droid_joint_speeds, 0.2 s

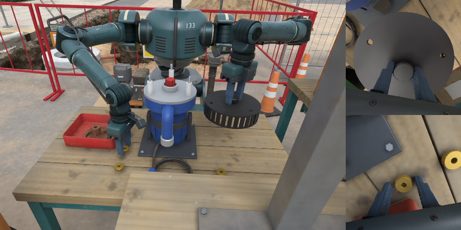R joints 96 30 -116 85 -83 68 -22, 511 -162 739, 0 -1 -100, 97 -26 0, 44. L joints 107 45 -95 98 -77 95 -88, 467 203 930, 0 -1 -100, -61 79 -1, 35. Torso joints 265. Base. Camera 1110 24 1260, -85 -2 -53, -4 100 3

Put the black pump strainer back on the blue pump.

[-0.02, 0.00, -0.01, 0.01, -0.02, -0.02, 0.01, 0.97, 0.41, -0.19, 0.26, -0.41, 0.35, 0.56, 0.28, 1.00, 0.000, 0.000, 0.000, 0.00]
